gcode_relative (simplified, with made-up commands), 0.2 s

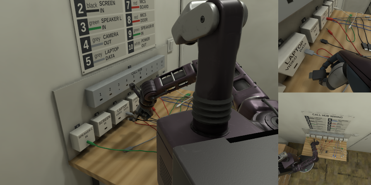R 556 49 947, 15 60 -78, 64 -66 -39, 5, tips 7 27 104, 18 53 106, 6 38 52, -8 36 46, -18 35 42. Base. Camera -242 187 1422, 90 -18 -40, -22 -97 -5

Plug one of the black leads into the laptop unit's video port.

G91 G1 X-6.8 Y-5.6 Z-5.0 A-2.9 B-1.4 C0.1 S0.0
M100 (thumb) 1.7 0.3 1.0
